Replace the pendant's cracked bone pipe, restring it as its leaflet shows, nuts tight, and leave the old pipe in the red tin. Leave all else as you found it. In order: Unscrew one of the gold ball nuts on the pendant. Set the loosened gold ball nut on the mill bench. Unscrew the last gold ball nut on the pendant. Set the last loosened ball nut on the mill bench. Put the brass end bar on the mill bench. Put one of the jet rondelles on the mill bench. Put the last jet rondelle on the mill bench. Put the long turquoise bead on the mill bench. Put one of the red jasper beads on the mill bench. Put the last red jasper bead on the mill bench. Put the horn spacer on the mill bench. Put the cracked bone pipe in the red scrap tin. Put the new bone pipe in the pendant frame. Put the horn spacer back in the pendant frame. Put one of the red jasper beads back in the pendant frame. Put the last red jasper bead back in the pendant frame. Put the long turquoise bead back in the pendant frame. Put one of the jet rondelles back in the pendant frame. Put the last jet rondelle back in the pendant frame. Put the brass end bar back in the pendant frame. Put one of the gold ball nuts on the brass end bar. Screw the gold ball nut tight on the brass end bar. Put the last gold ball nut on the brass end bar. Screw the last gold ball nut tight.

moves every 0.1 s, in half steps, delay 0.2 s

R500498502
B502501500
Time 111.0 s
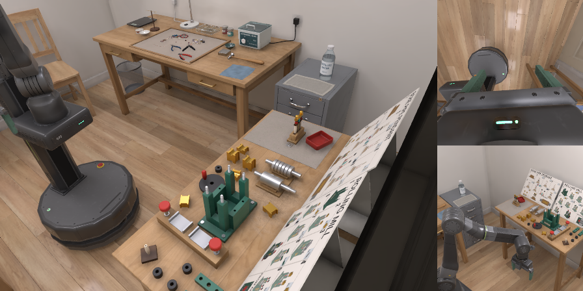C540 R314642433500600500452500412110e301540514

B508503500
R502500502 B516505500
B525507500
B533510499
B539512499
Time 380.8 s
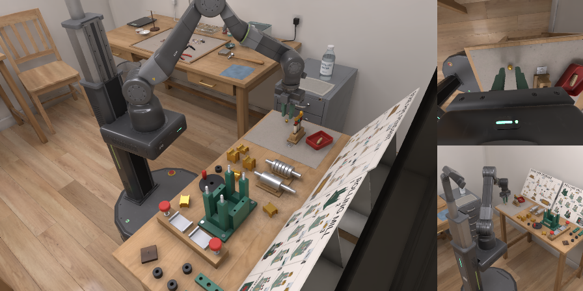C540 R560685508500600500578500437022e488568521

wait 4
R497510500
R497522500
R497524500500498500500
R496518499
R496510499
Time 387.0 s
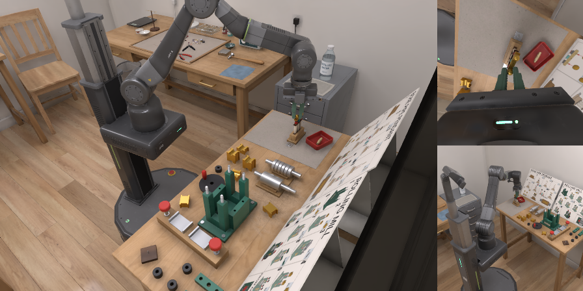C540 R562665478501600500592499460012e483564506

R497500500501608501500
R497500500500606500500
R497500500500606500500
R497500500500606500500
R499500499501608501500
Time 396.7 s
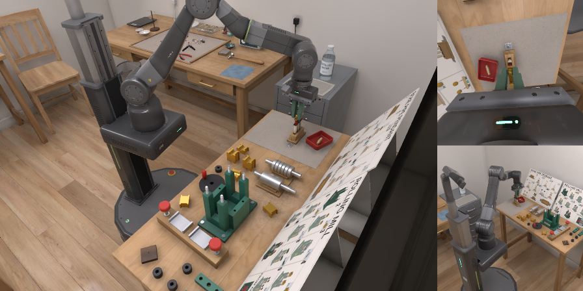C540 R562665478499600500431499573012e484565506

R499498501500564500500
hold
hold
hold
R499498499501500499510
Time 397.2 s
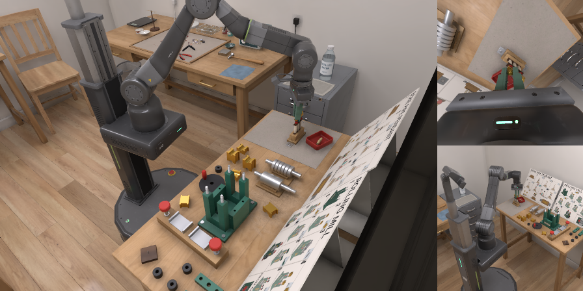C540 R562665478499600500494500600012e484565506

R499498499501500499508
hold
hold
hold
hold
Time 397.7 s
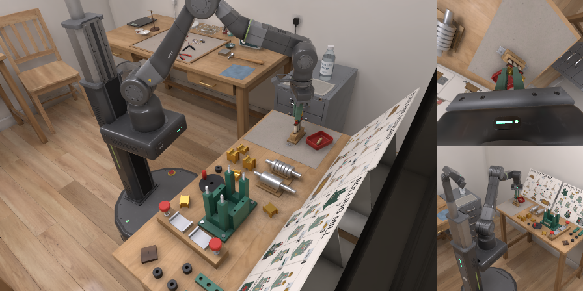C540 R562665478500600501494499600015e484565506

R497500500500476500500
R497500500500432500500
R497498500500400500500
R497498500500390500500
R497498500500390500500
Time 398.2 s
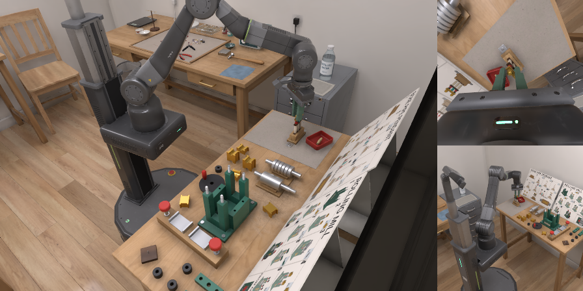C540 R562665478499600500461499592020e484565506

R499498499500390500500
R499498499501390499500
R497498500501390499500
R497498500500392500500
R497498500500392500500
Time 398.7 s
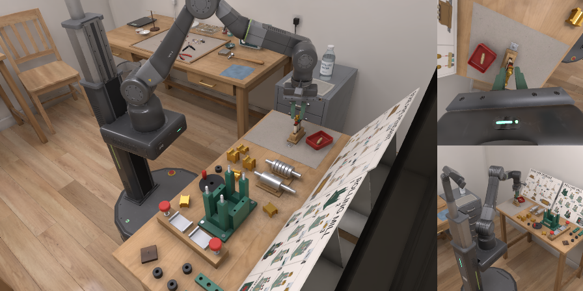C540 R562665478500600500401500512020e484565506

R499500499500390500500
R499498499500390500500
R497498500500390500500
R497498500500390500500
R497498500500390500500
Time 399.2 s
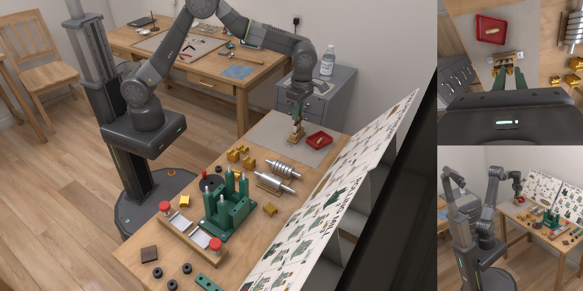C540 R562665478500600500448500415020e484564506

R499500501500390500500
R499500501500390500500
R499498499500390500500
R499498499500390500500
R497498500500390500500
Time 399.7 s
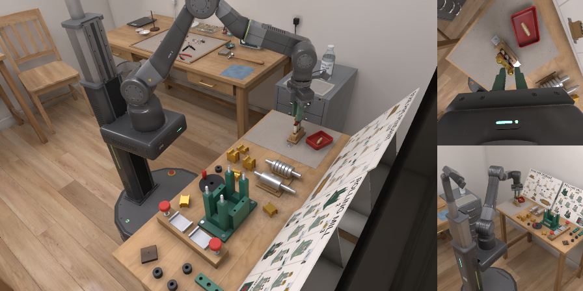C540 R562665478500600500539500408020e484564507

R497498500500390500500
R497498500501390499500
R497498500501390499500
R497498500500390500500
R499498499500390500500
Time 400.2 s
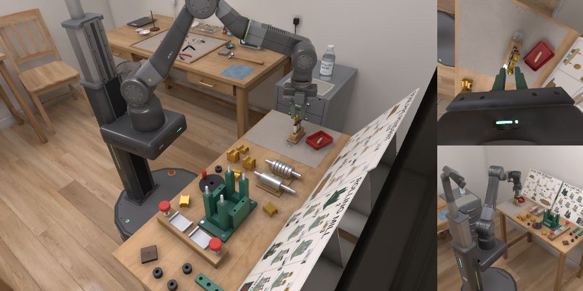C540 R562665478500600501599500488020e484564506

R499498499500392500500
R497498500500392500500
R497498500500390500500
R497498500501414499500
R497498500501460499500
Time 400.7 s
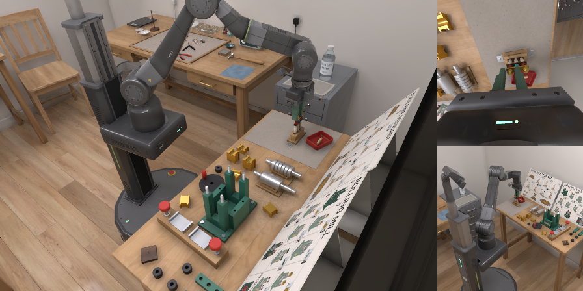C540 R562665478499600500561500580020e484565506

R499498499500490500500
hold
hold
R497498500500502500481
hold
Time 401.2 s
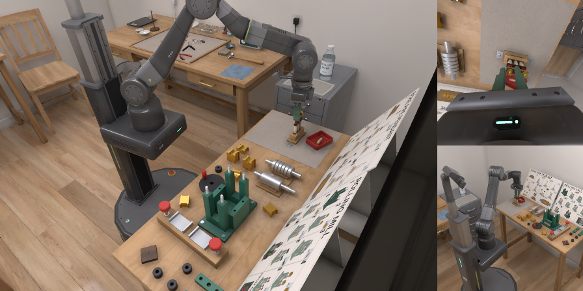C540 R562665478499600500535500594020e484565506

hold
hold
hold
hold
R497498500499524499500
R497498500499568499500
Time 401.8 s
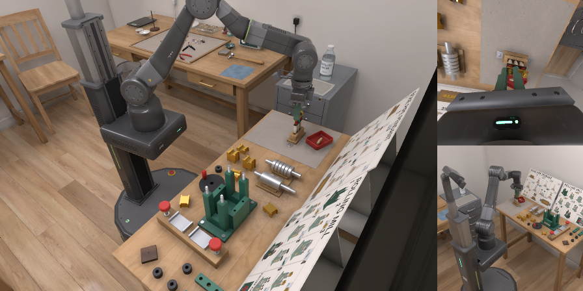C540 R562665478499600500536500593012e484565506

R497498500500600500500
R499498499501608499500
R499498499500610500500
R499498499500610500500
R497498500500610500500
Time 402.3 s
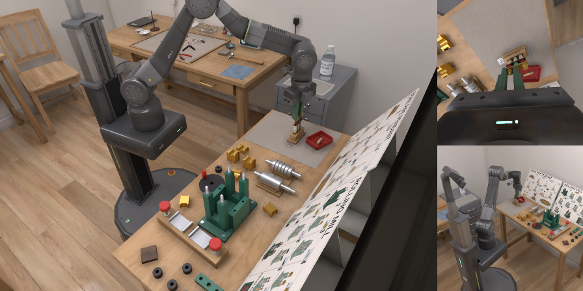C540 R562665478500600501590500543012e484564506

R497498500500610500500
R497498500500610500500
R497498500499610501500
R497498500499610501500
R497498500500610500500
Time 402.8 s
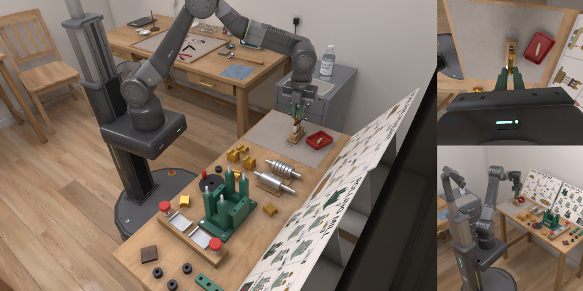C540 R562665478500600500576500435012e484564506

R497498500500610500500
R497498500500610500500
R499498499500610500500
R499498499500610500500
R497498500500610500500
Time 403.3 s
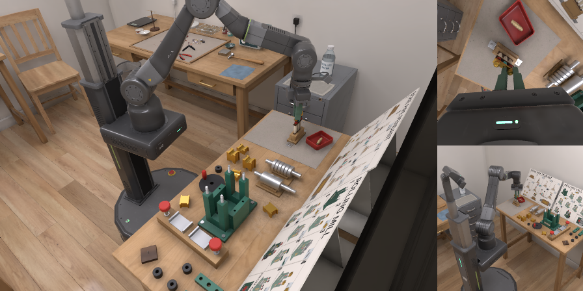C540 R562665478500600499492499400012e484564507

R497498500500610500500
R497498500500610500500
R499498499500610500500
R497498500499610499500
R497498500499610499500
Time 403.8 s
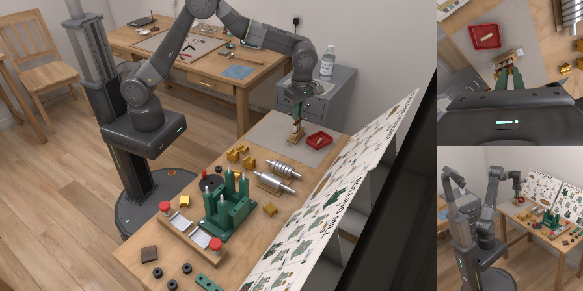C540 R562665478499600500409500457012e484565506

R497498500500608500500
R497498500500610500500
R497498500500610500500
R497498500500610500500
R497498500500610500500
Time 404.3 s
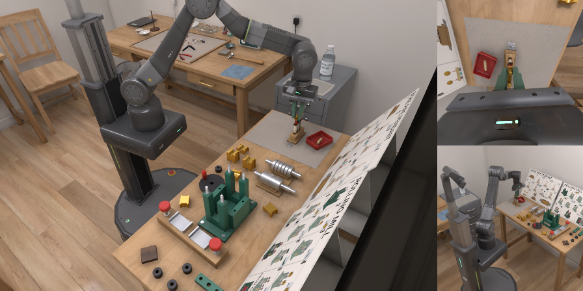C540 R562665478500600500418500557012e484565506

R497498500500610500500
R497498500500584500500
R497498500500540500500
hold
hold
